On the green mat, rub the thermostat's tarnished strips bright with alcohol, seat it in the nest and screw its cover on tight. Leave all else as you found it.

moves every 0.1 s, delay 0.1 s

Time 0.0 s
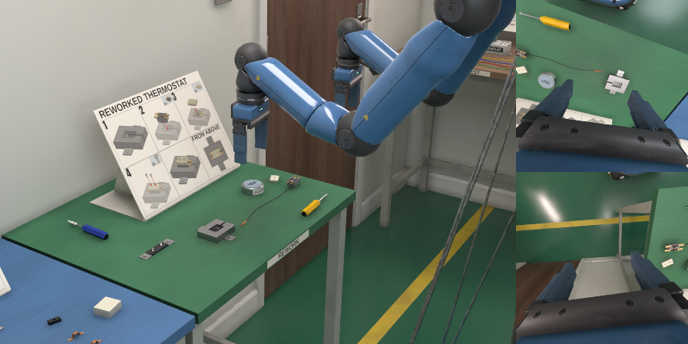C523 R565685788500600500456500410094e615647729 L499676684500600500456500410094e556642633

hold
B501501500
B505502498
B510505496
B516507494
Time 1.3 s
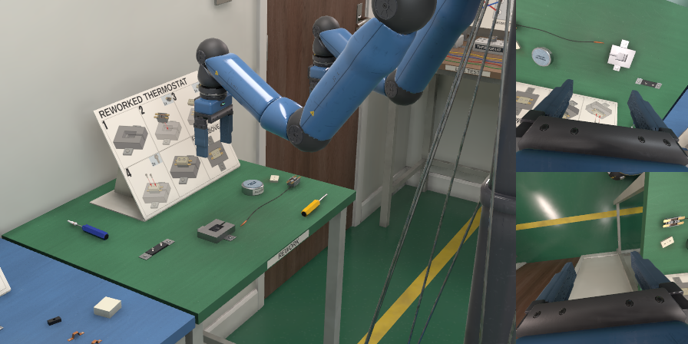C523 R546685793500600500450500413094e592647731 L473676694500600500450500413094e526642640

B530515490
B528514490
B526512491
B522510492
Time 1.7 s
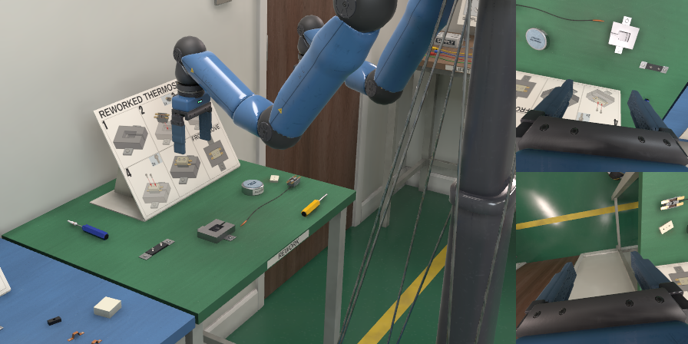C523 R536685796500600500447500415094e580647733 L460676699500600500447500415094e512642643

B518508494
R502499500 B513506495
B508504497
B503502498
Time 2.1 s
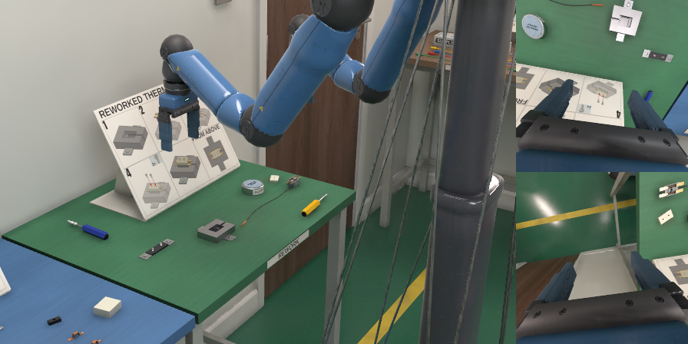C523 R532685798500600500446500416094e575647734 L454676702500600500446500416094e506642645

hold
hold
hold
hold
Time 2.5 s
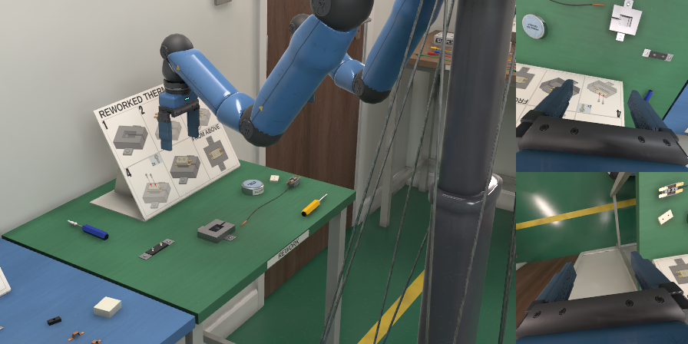C523 R533685798500600500446500416094e575647734 L455675702500600500446500416094e506642645

hold
L495503498501493501460
L490506495503485503460
L484510492506475505460
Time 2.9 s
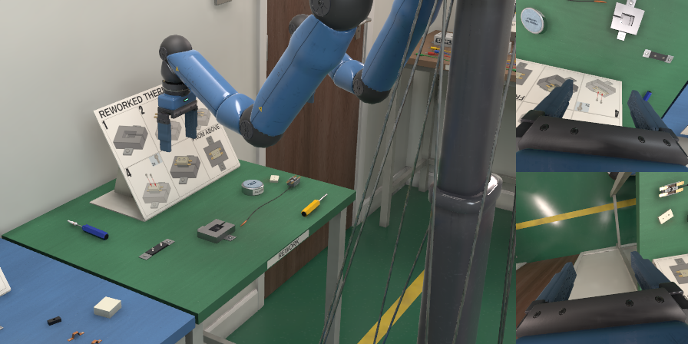C523 R532685798500600500446500416094e575647734 L452677701498600502455501410089e506643644

L479513491508467506460
L477514490509464506472
L476514489510464505500
L476515489512464504500
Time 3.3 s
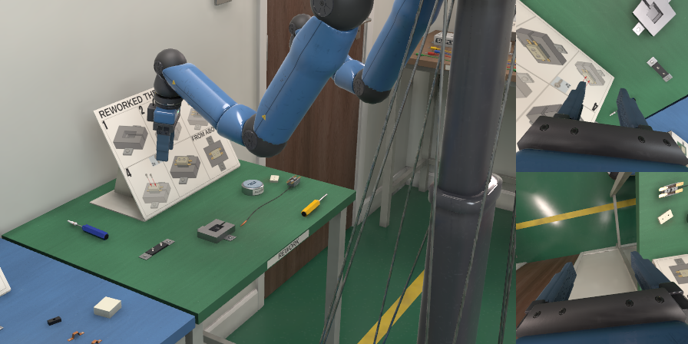C523 R533685798500600500446500416094e575647734 L443683696486598511506512401054e507646638

L476514490513464504500
L476514490514464503500
L477514489515465502500
L477514489517466501500
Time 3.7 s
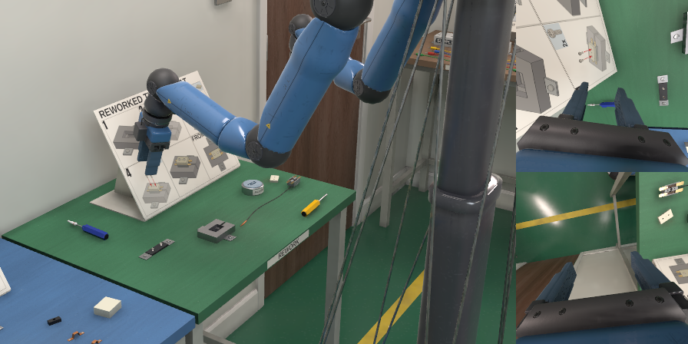C523 R532685798500600500446500416094e575647734 L432690692473594520555532423046e510649631

L476514489518466500500
L476513490519466499500
L477513490519467498500
L477514489520468497500
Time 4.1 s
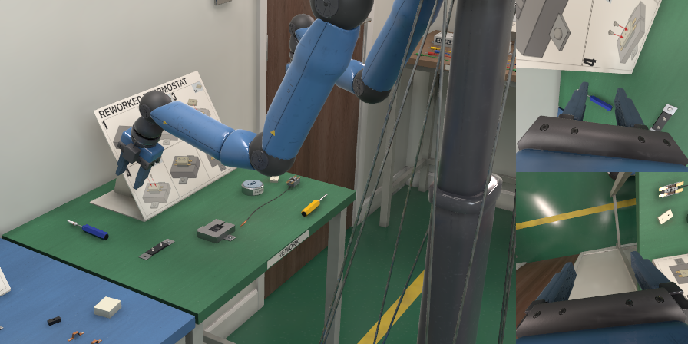C523 R532685798500600500446500416094e575647734 L422696687462588529584546471046e511651626

L476513489522469497500
L477513489523469496500
L477514489524470495500
L477513489524471494500
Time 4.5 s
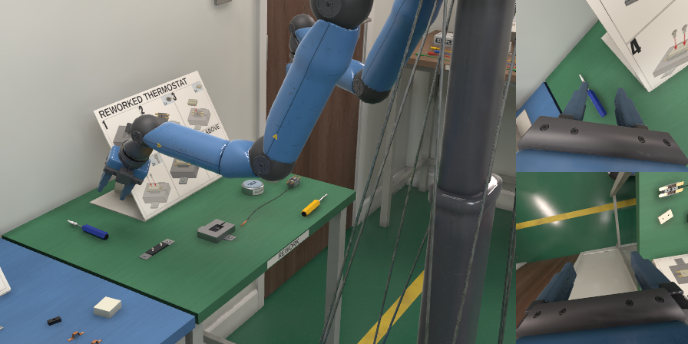C523 R532685798500600500446500416094e575647734 L411702682451579537587541528046e511652623

L477513489525472494500
L477513490526473493500
L478512490525475493500
L483509491520481494500
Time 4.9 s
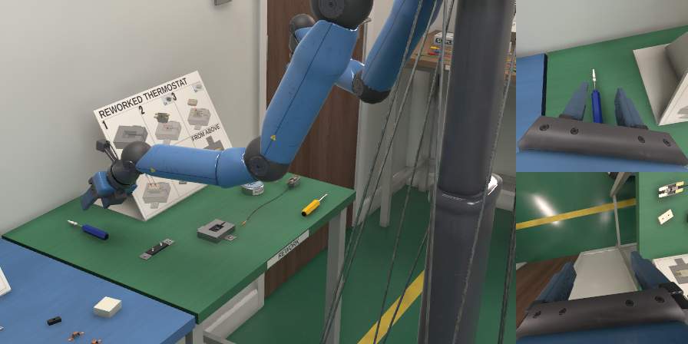C523 R532685798500600500446500416094e575647734 L401708677441568544568513572046e507651621

L489506494514488496500
L494503497508493498500
hold
hold
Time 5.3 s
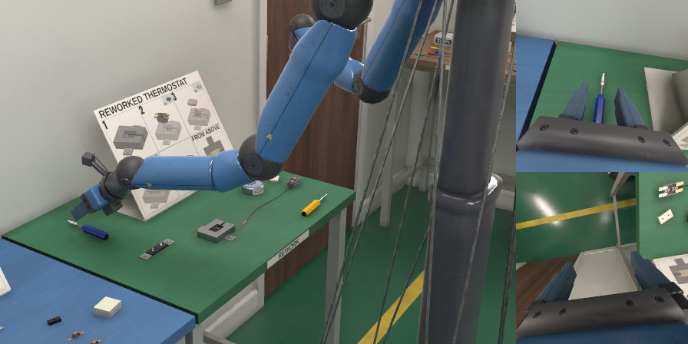C523 R532685798500600500446500416094e575647734 L398710675438564546559500581046e506650621

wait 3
L501499500
hold
L501500500
hold
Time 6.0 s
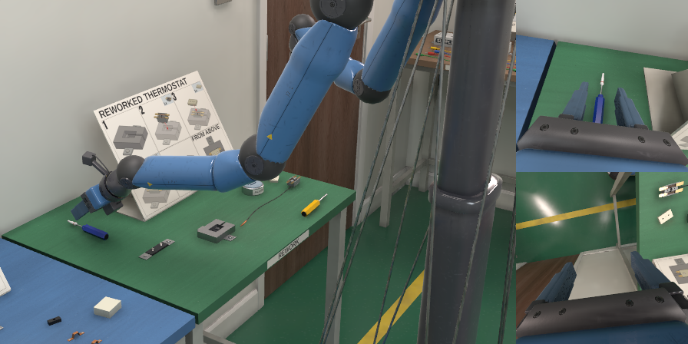C523 R532685798500600500446500416094e575647734 L398710676438564546559500580046e506650621

hold
L501508501
L501517501
L500522501
L500522501
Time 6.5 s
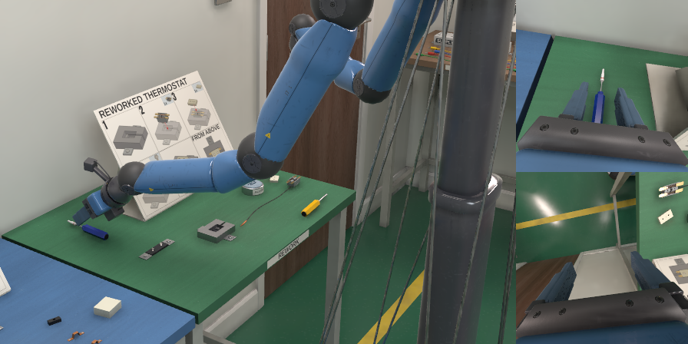C523 R533685798500600500446500416094e575647734 L398716676438564546559500580046e504649622

L501518501
L501511500
hold
hold
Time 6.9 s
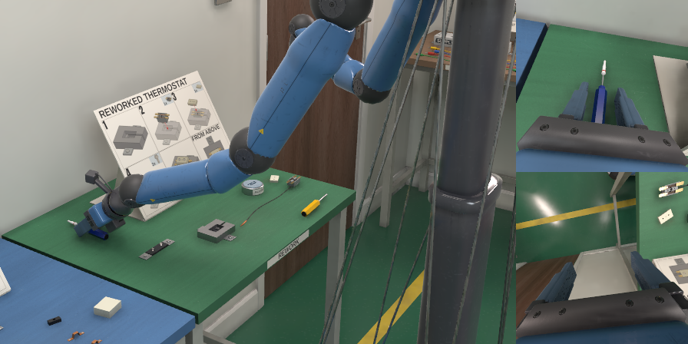C523 R532685798500600500446500416094e575647734 L399722676438564546559500580046e501647623

hold
L499500500500500500460
L499500500500500500460
L500500500500500500460
L500500500500500500460
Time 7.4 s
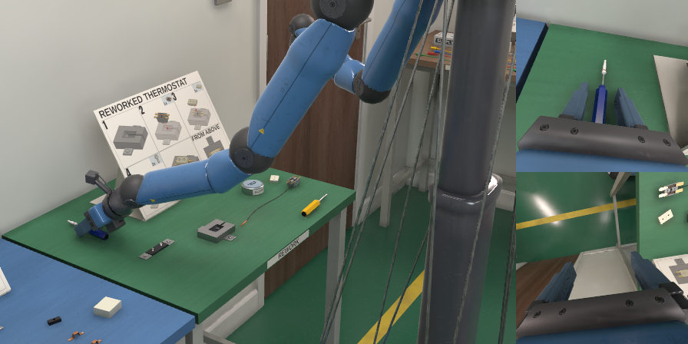C523 R533685798500600500446500416094e575647734 L399722676438564546559500580034e501647623

hold
hold
hold
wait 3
L500496500
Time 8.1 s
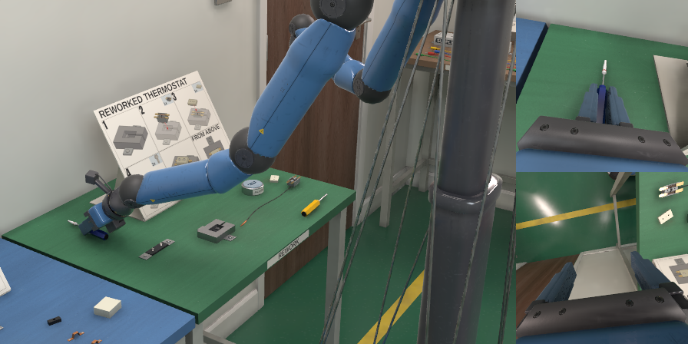C523 R533685798500600500446500416094e575647734 L399722676438564546559500580018e501647623

L500490500
L500484500500501500500
L504478500499502501500
L514471498496505503500
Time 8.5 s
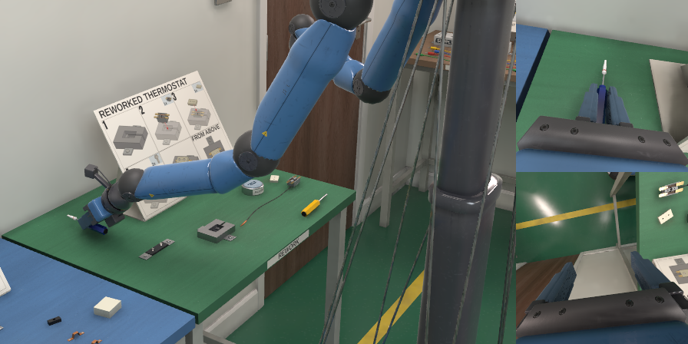C523 R532685798500600500446500416094e575647734 L399715676439564546561501580018e505649621

L527468496494510505500
L538470494491515507500
L545473494489518508500
L548476497489519508500
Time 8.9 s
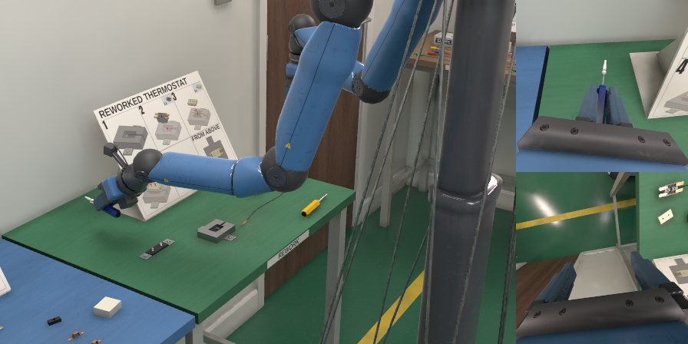C523 R532685798500600500446500416094e575647734 L414702674442565549574517565018e522656615

L548480501489518507500
L547489513488515502500
L545497525488511498500
L544501531488509495500
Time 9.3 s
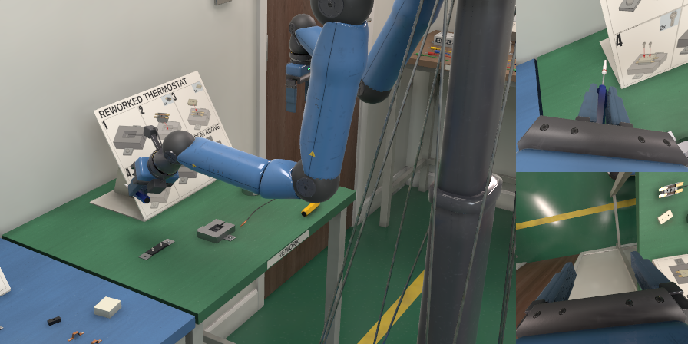C523 R533685798500600500446500416094e575647734 L435696679450572549585530543018e533658611

L544502533488509493500
L544502535488509493500
L544503534488509493500
L544503534489509492500
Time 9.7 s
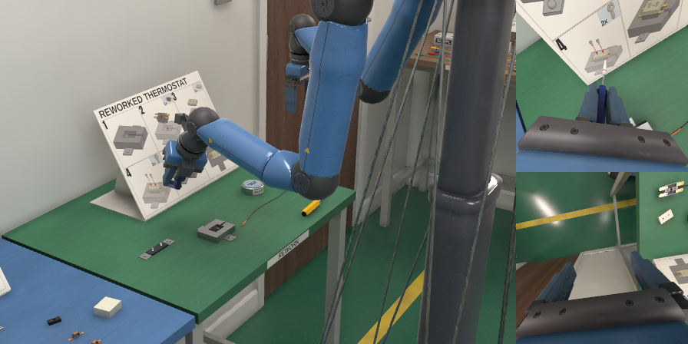C523 R532685798500600500446500416094e575647734 L454698694464584540593527526018e532657615

L545502534489509492500
L545501534489509492500
L544501533490509491500
L544501533491510491500
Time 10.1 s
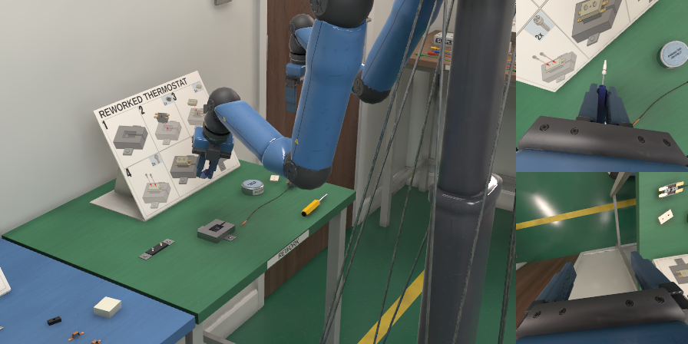C523 R532685798500600500446500416094e575647734 L471698708477593530597520512018e529656623

L545501533491510491500
L544501533491510491500
L542500531492509491500
L534499525493507493500
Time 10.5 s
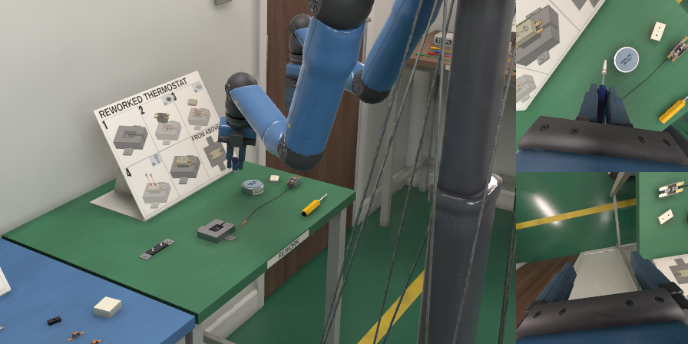C523 R532685798500600500446500416094e575647734 L492699724496598518600505493018e526650641

L524499517496505495500
L512499508498503497500
L503500502
L500500499
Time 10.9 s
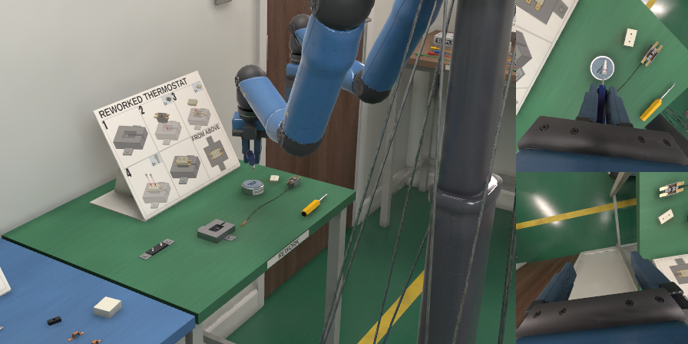C523 R533685798500600500446500416094e575647734 L499699729502599513599500488018e526648647

hold
L500500499
L499505495
L497510490499500500500
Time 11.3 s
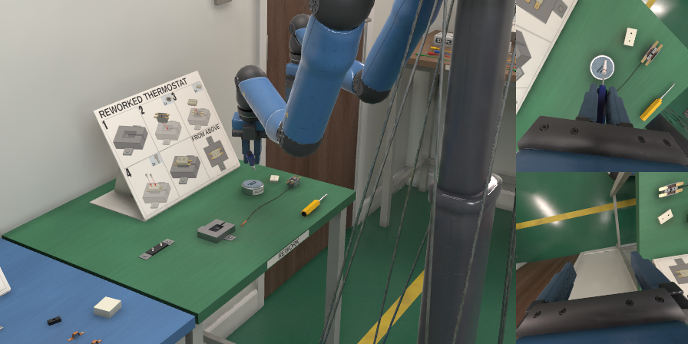C523 R532685798500600500446500416094e575647734 L498700728502599513599500488018e526648646

L497514488
L497515489499500500500
L499512493
L500506498
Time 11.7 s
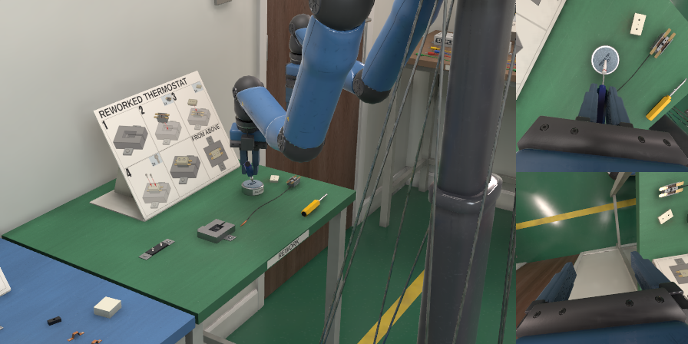C523 R532685798500600500446500416094e575647734 L497706724502599512599500488018e526650643

L500502501
hold
L500502500
hold
hold
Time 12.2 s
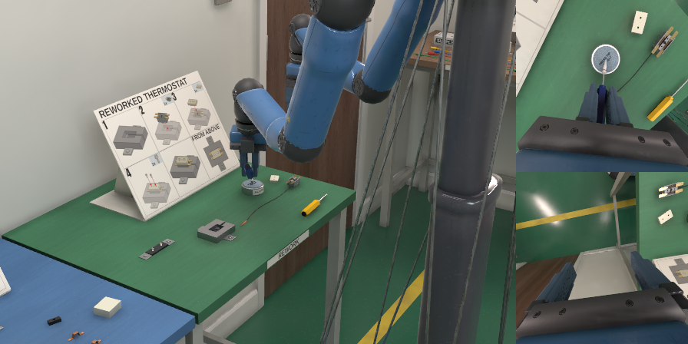C523 R533685798500600500446500416094e575647734 L497706724502599513599500488018e526650642

L500497500
L500493500
L501488502
L504486504500502500500
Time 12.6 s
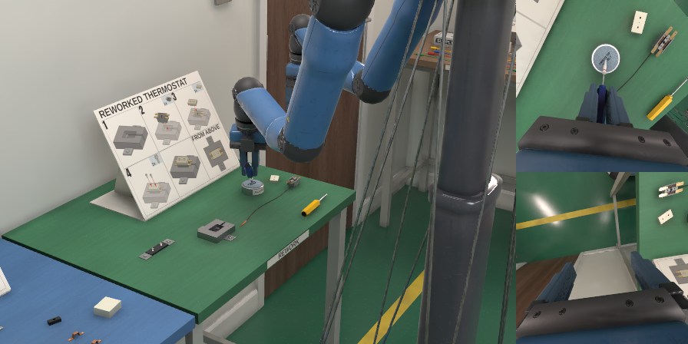C523 R532685798500600500446500416094e575647734 L497704724502599512599500488018e526649643

L512487512499508500500
L520491520499513500500
L526497527499517501500
L528502530499519501500
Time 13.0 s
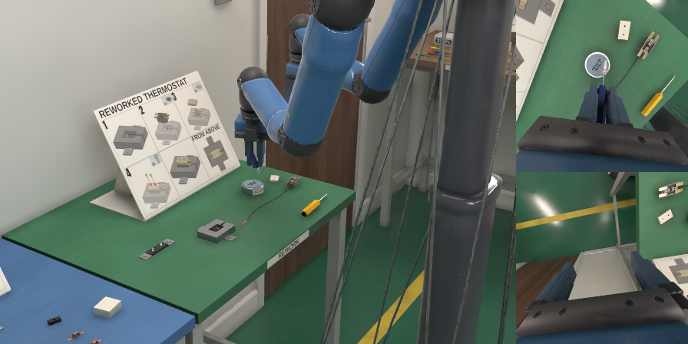C523 R532685798500600500446500416094e575647734 L503700730503599511597500474018e527646650

L523503525499515500500
L515502516500510500500
L507500507500505500500
L502499501
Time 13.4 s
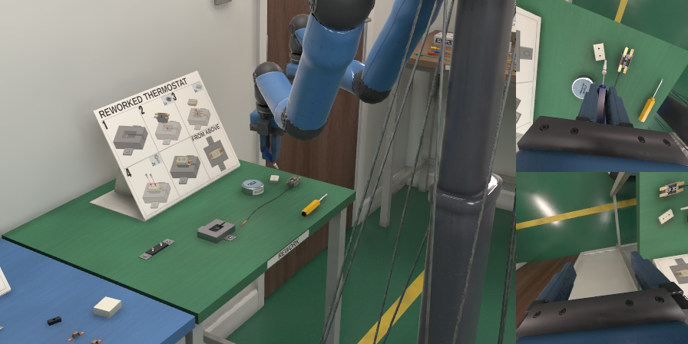C523 R533685798500600500446500416094e575647734 L512701740504600508589500455018e528642658

hold
hold
L500500500
hold
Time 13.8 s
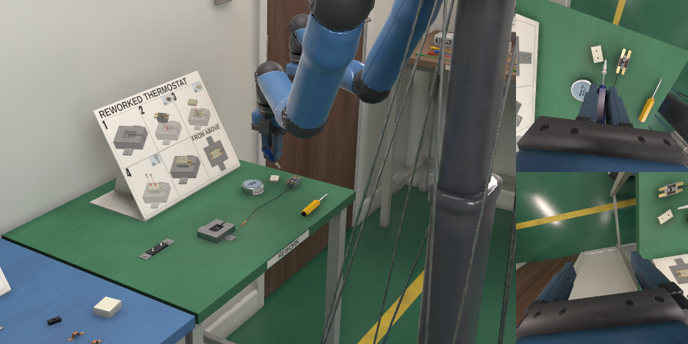C523 R532685798500600500446500416094e575647734 L512701740504600508589500455018e528642657

L502501499
L505503496
L509506492
L514508488499500500500
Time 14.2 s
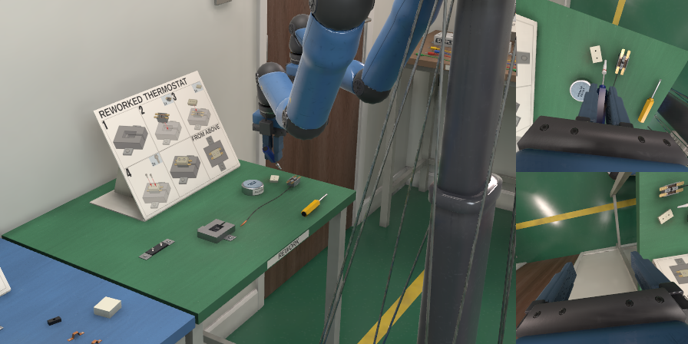C523 R532685798500600500446500416094e575647734 L514702739504600508589500455018e529643656

L515508488
L512507491499500501500
L506507495
L502508497
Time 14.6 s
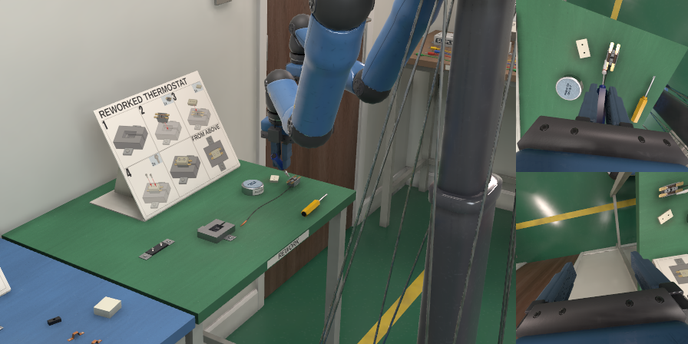C523 R533685798500600500446500416094e575647734 L519706735503600507589500455018e532646652

L501507500
L502503504
L504502506499500500500
L505502507
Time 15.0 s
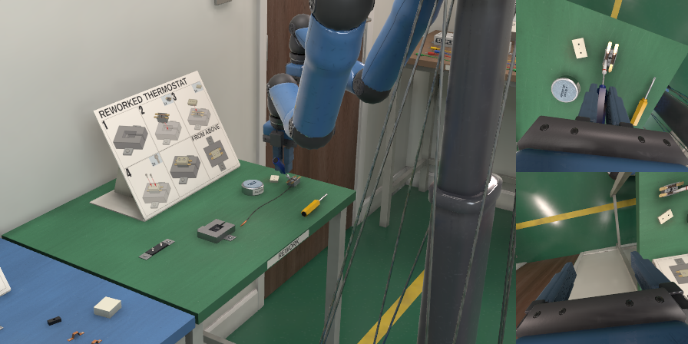C523 R532685798500600500446500416094e575647734 L520707736504600507589500455018e532645653

hold
L499502498
L496502493
L494501491
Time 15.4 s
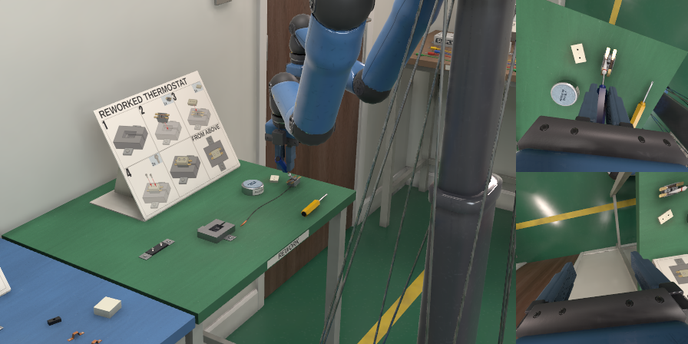C523 R533685798500600500446500416094e575647734 L521708737504600507589500455018e532645653

hold
L501501500
L504501505
L505501508
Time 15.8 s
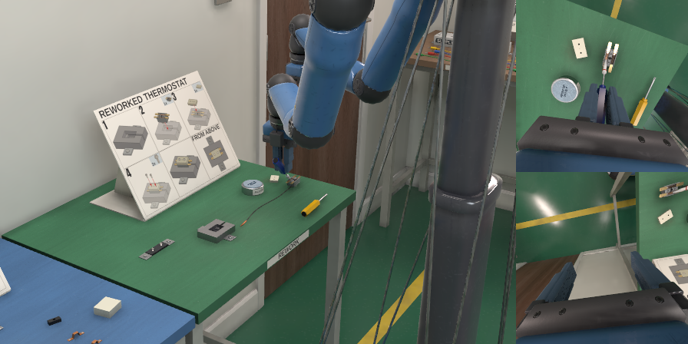C523 R532685798500600500446500416094e575647734 L520708735504600507589500455018e532645653

hold
L499502498
L496502493
L494501490
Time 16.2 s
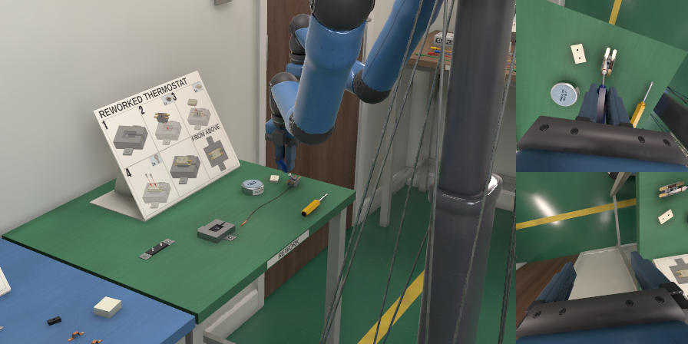C523 R533685798500600500446500416094e575647734 L521708737504600507589500455018e532645653

hold
L501501501
L504501506
L505501508
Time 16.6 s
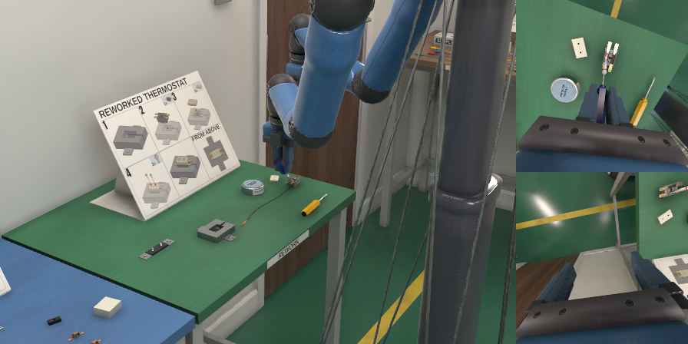C523 R532685798500600500446500416094e575647734 L520708735504600507589500455018e532645654

hold
L498501498
L496501493
L495501491
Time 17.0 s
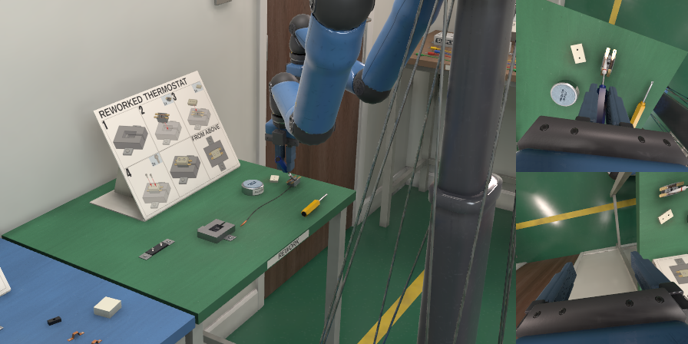C523 R533685798500600500446500416094e575647734 L520708737504600507589500455018e532645653

hold
L500501501
L503501506
L505501508
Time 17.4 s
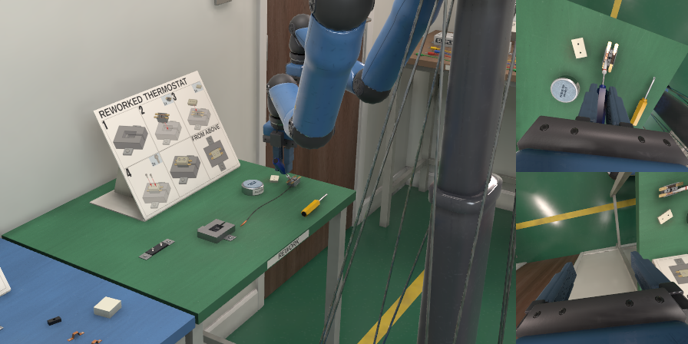C523 R532685798500600500446500416094e575647734 L520708735504600507589500455018e532645654

L503501504
L499501498
L496501493
L494501491
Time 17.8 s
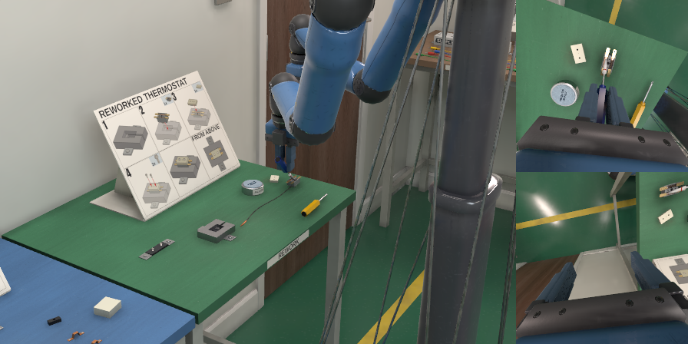C523 R533685798500600500446500416094e575647734 L521708737504600507589500455018e532645653

hold
L501501501
L504501506
L504501508
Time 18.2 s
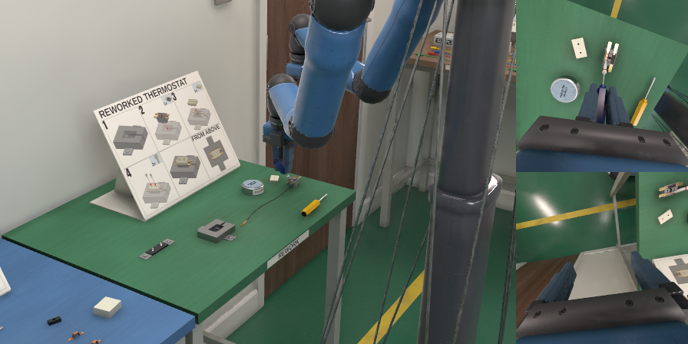C523 R532685798500600500446500416094e575647734 L520708736504600507589500455018e532645654

L503498505
L501494502
L501492499
L503495497
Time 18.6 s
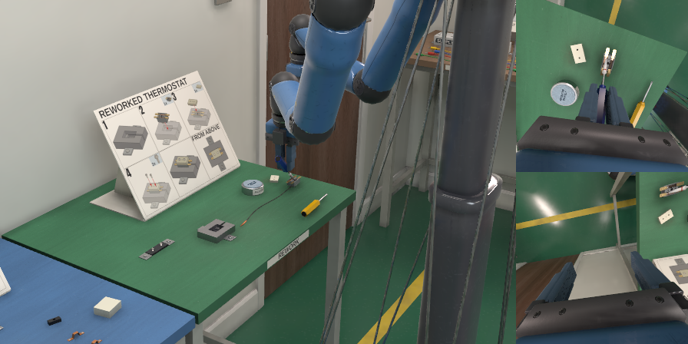C523 R533685798500600500446500416094e575647734 L521706738503600506589500455018e532644655

L506499496499500500500
L507499496
L506502498
L503507499
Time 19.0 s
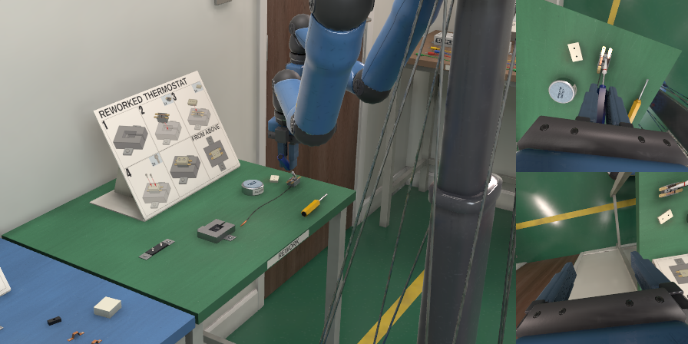C523 R532685798500600500446500416094e575647734 L523706736503600506589500455018e534645654

L500508498
L497504495
L495501492
L495501491499500501500
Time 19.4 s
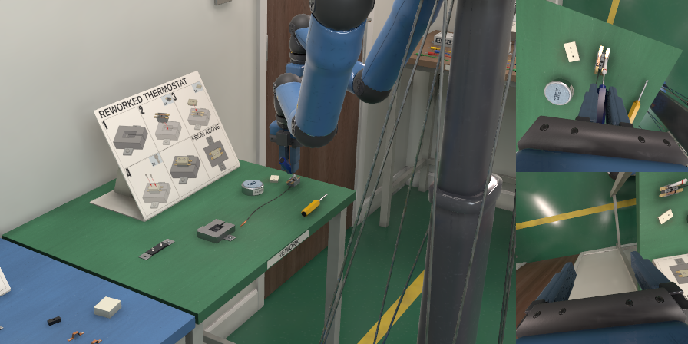C523 R533685798500600500446500416094e575647734 L523708735504600506589499455018e533646652

hold
L501501501
L503501506
L505501508
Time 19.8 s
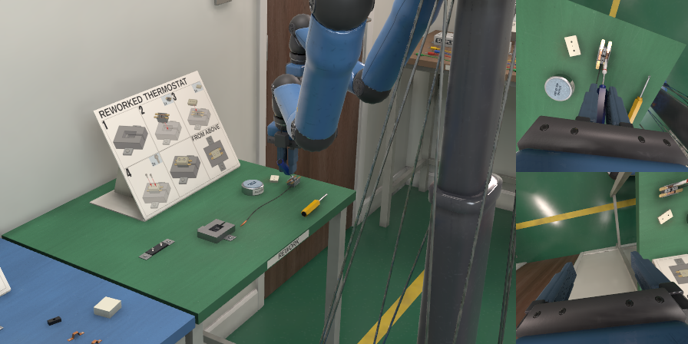C523 R532685798500600500446500416094e575647734 L523708734503600506589500455018e533646652

hold
L499501498
L496501493
L495501491
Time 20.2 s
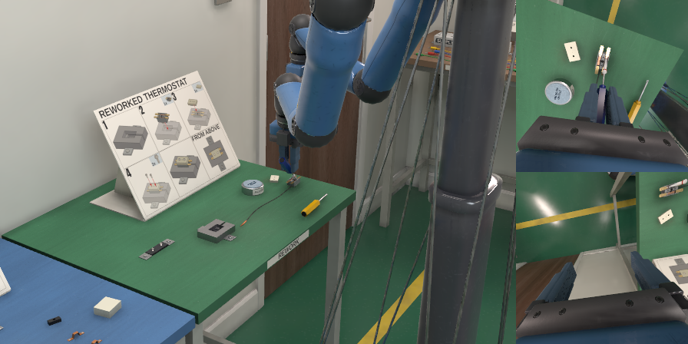C523 R533685798500600500446500416094e575647734 L523708735503600506589500455018e533646652

hold
L501501501
L504501506
L505501507
